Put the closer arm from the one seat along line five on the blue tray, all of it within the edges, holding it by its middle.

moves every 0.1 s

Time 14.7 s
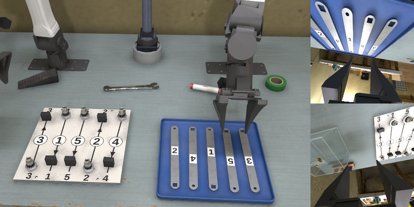C541 R401622410498598480599499485075 L546641388494576436599499490060

L505462513503500500500
L504473509
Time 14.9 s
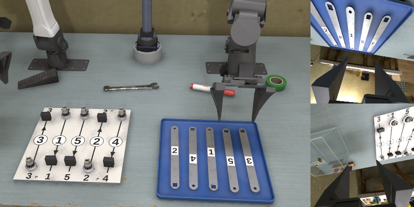C541 R401622410498598480599499485075 L547635391494578437599499490075

L502482504
hold
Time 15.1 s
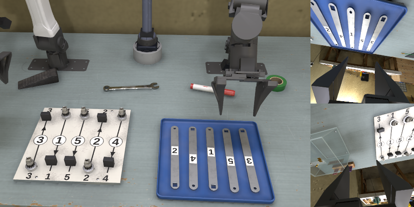C541 R401622410498598480599499485075 L547633392494579438599499490075

hold
hold
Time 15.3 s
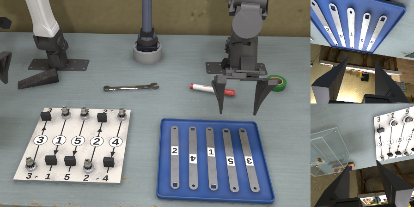C541 R401622410498598480599499485075 L547633392494579439599499490075

hold
hold
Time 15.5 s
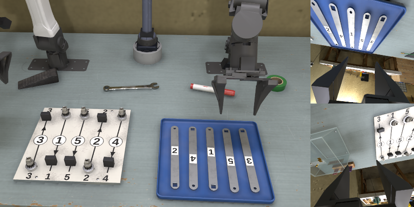C541 R401622410498598480599499485075 L547633392494579439599499490075

hold
hold
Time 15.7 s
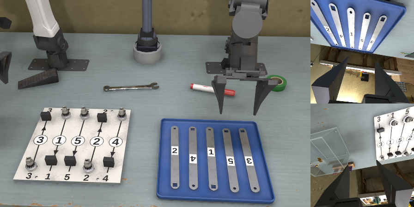C541 R401622410498598480599499485075 L547633392494579439599499490075

hold
hold
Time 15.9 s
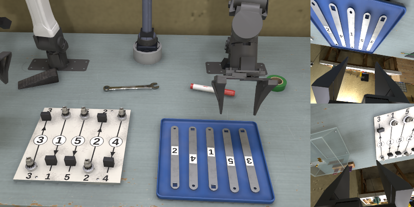C541 R401622410498598480599499485075 L547633392494579439599499490075

hold
hold
hold
hold
hold
hold
hold
hold
hold
hold
L501493499
done
